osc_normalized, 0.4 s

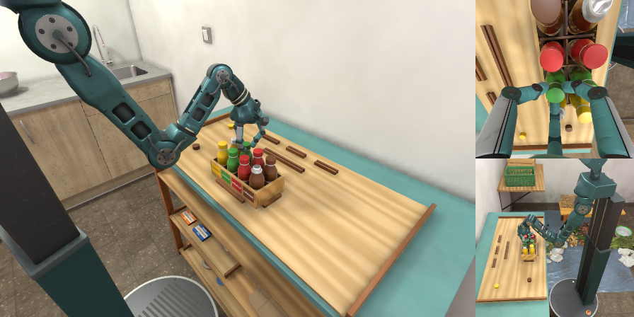R 438 -184 141, 1 0 -100, -65 76 0, 27, tips 0 -20 152, 19 11 152, -20 12 152. Base. Camera -151 -586 577, 66 49 -57, 58 -82 -4

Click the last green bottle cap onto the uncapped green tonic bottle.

[0.000, -0.001, 0.002, 0.000, 0.000, 0.000, 0.55, 0.000, -0.041, 0.006, 0.039, 0.020, 0.006, -0.037, 0.018, 0.004, 0.000, 0.000, 0.000]
